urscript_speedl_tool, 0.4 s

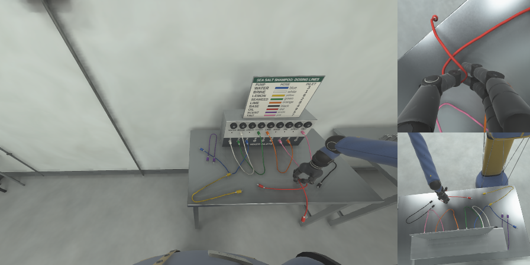R 667 844 427, 1 100 -1, -80 1 60, 0, tips 0 -3 174, 15 3 178, -15 4 177. Base. Camera 1746, 0 68 73, 100 1 0

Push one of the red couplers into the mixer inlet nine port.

speedl(in_tool([-0.013, -0.037, 0.063, 0.00, 0.01, 0.00]), a=5)
rq_move(255)
set_thumb([0.000, 0.000, 0.000])
set_index([0.000, 0.000, 0.000])
set_middle([0.000, 0.000, 0.000])
set_base([0.000, 0.000, 0.000])
